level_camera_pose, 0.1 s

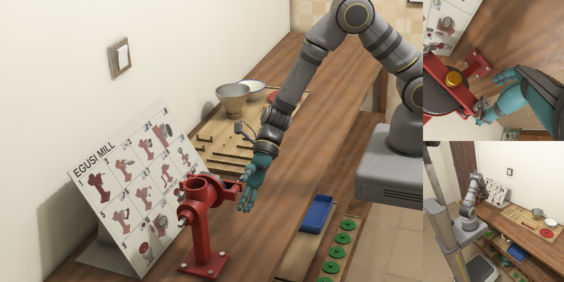R 15 761 1154, -41 0 -91, -6 100 3, 72, tips 8 -1 105, 18 83 105, 3 84 105. Base. Camera 909, -4 47 88, 100 8 0
R504690538459500409494600503072t500500500i500500500m500500500 B500500500

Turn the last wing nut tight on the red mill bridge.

R499691541459500409493600503079t503493498
